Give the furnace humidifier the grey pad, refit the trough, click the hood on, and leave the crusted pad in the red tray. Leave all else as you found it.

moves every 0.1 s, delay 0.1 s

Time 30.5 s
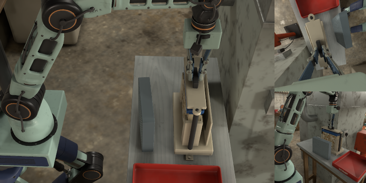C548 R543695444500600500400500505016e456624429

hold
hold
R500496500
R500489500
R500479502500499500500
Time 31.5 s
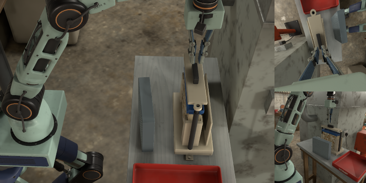C548 R544684454500600500400500496008e459625431

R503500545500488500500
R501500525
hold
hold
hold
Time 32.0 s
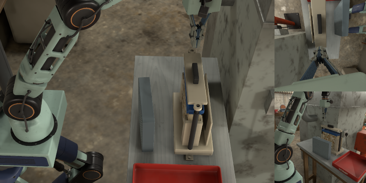C548 R545684468500600500401500483000e464628437

hold
R499499493500502500540
R499498486500504500540
R499496475500506500540
R498495467500508500540
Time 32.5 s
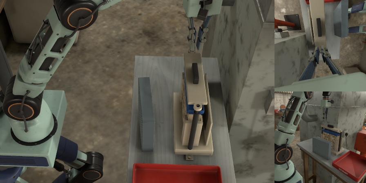C548 R544683464500600500401500487017e463628436

R497495464500509500540
R498495465500509500533
R498497473500507500500
R499497482500505500500
R499498492
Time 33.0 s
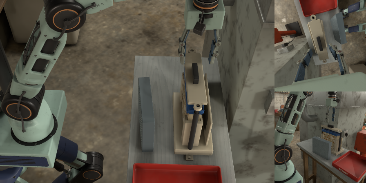C548 R543681447500600501400500502071e458624430

R500500497
hold
hold
R500506501500500500478
R500512501
R501518500
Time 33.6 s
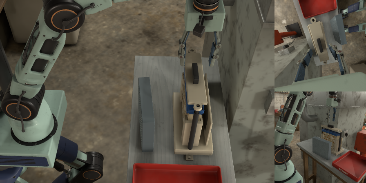C548 R543682446500600501400500503068e457624429

R500522500
R500519500
R500513500
R500507500
hold
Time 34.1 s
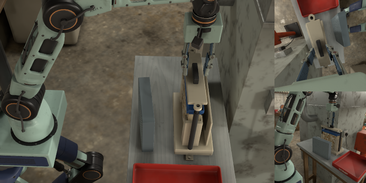C548 R543691446500600501400500503049e457624429

hold
hold
R501500500500500500460
R500500500500500500460
R500500500499500500460
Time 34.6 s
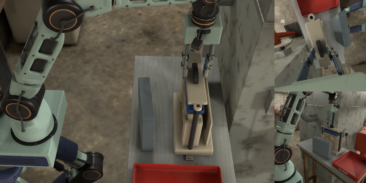C548 R543692446500600501400500503043e457624429

R500500500500500500463
R500500500
hold
hold
hold
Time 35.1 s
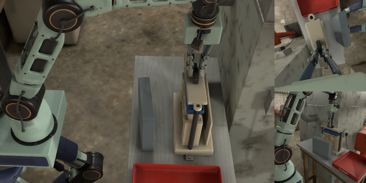C548 R543692446500600500400500503015e457624429

R500499500
R500492500
R500485501500499500500
R500482508500496500500
R501483518500491500500
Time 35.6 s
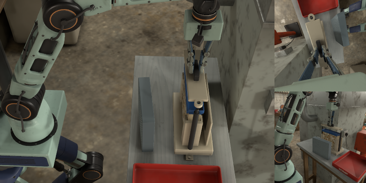C548 R543688446500600501400500502015e457624429

R502489532499483500500
R503497543499477500500
R503500551500474500500
R503501554501473500500
R502503554501472500500
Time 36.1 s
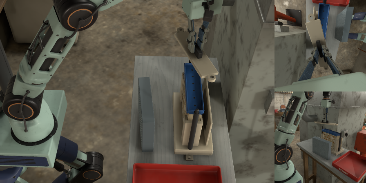C548 R544684468500600500407500464015e463627435

R503507553501472500500
R503516549501474500500
R503526545500477500500
R502537536500481500500
R501544528501486500500
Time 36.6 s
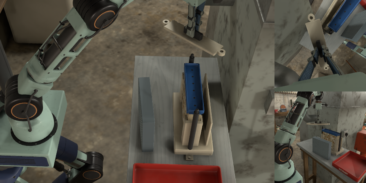C548 R546693495499600499434499424015e474637447

R501549518501490499500
R501552511501494499500
R500553506501497500500
R500553502
R500552500
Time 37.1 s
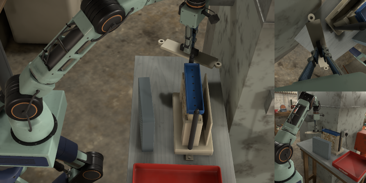C548 R547722502499600500446499416015e478641449

R500551500
R500546500
R500537500
R500526500
R500516500
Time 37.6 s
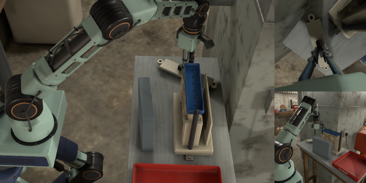C548 R547746502499600500446499416015e483647450

R500506499
hold
hold
R500502500500500500540
R500502500500500500540
R500502500500500500540
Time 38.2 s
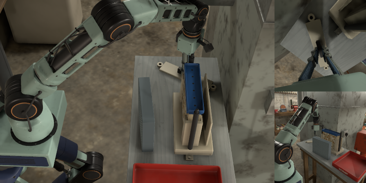C548 R547748502499600500446500416015e484648450

R500500500500500500540
R500499500500500500537
hold
hold
hold
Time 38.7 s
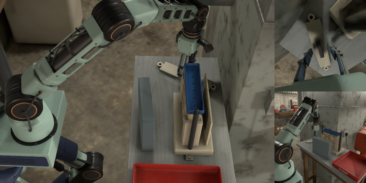C548 R547749502499600500446499416070e484648450

R500495500
R500486500
R500474500
R500461499
R500453499
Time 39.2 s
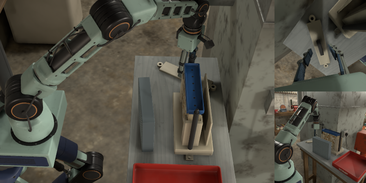C548 R547743502499600500446500416070e482646449

R500449500
R500449500
R500448500
R500449498500501500500
R499450494500503500500
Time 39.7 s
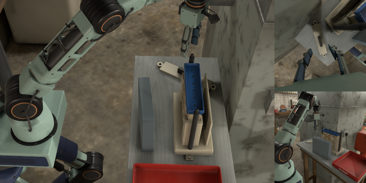C548 R547715502499600500446500416070e477641449

R498455484500508500500
R498465472500514500500
R499479461499520501500
R498492453499525501500
R497499449500527500500
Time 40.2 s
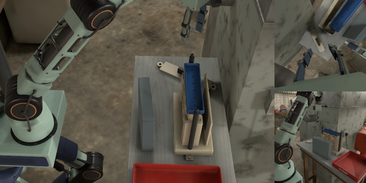C548 R546694490500600501429500429070e472635445

R497499448500527500500
R498500448500527501500
R498501448499527501500
R497501449499526500500
R497502454500523500500
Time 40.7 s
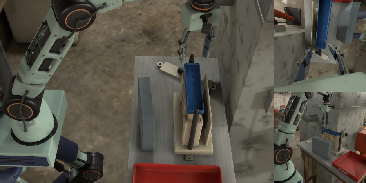C548 R544694462500600501403500474070e461626433

R498510463500519500500
R499522475499513501500
R500528488499506500500
R500526495499502500500
R500516499
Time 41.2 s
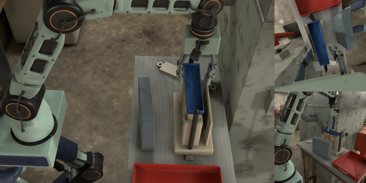C548 R543702445500600501400500504070e457624428

R500507501
hold
hold
hold
R501500500500500500460
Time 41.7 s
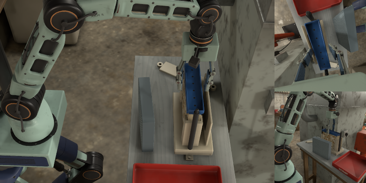C548 R543706444500600500400500505070e457624428

R500500500500500500460
R500500500500500500460
R500500500500500500460
R500500500500500500460
R500500500500500500490
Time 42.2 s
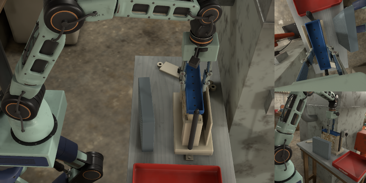C548 R543706444500600500400500505049e457624428

R500500500500500500490
R500500500500500500490
R500495500
R500486500
R497480500
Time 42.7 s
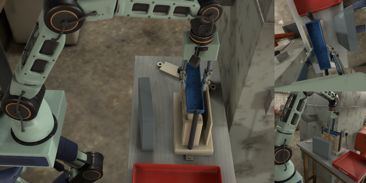C548 R543705444500600500400500505049e457624429

R491479500
R480485501
R467493503
R464498510
R468499520
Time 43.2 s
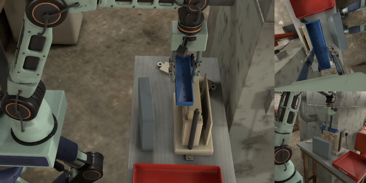C548 R532697446500600500400500505049e448620429

R475500532
R478500542
R480500548
R480500549
R480503549
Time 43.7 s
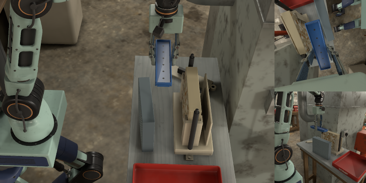C548 R519697466500600499400500505049e438617433

R481507548
R482516545
R484526540
R487535533
R491543523
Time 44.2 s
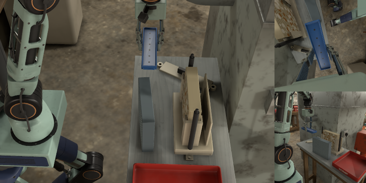C548 R510706491500600499400500505049e441618438

R494549514
R497551507502500500500
R500551502
R500552500
R500547500
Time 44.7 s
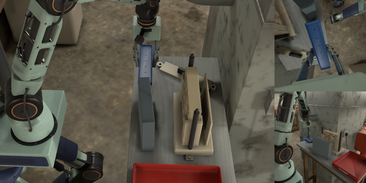C548 R507734496499600500400499505049e450622443

R500540499
R500530499
R500520500
R500510500
R500504499
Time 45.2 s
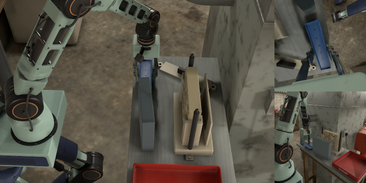C548 R507751496500600500400500505049e459627446

hold
hold
R500502499500500500521
hold
hold
R500500500
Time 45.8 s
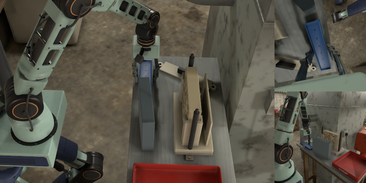C548 R507752496500600500400500505062e460627447

hold
hold
R500495500
R500487500
R500474500
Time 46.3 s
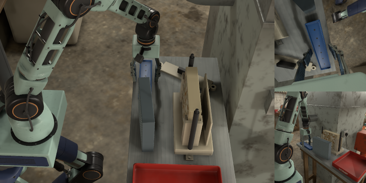C548 R507750496500600500400500505070e459627446

R500461500
R500453500
R500450500
R501449499
R502449496
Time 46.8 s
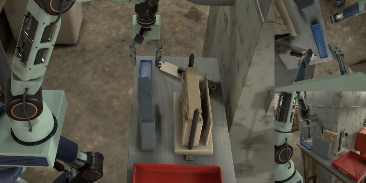C548 R507727496500600501400500505070e449621442

R506451491
R512454484
R518460476
R522469468
R526479462
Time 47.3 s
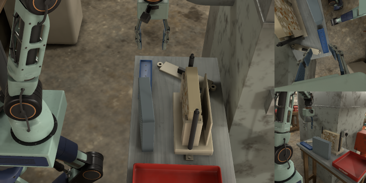C548 R513702488500600501400500505070e442618438

R529489459
R530496458
R530499457
R530500456
R530500457
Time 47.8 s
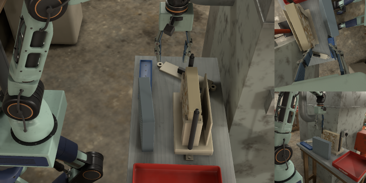C548 R529697465499600501400499505070e446619434

R529503460
R526507463
R520516471
R512527482
R506531493499500499500
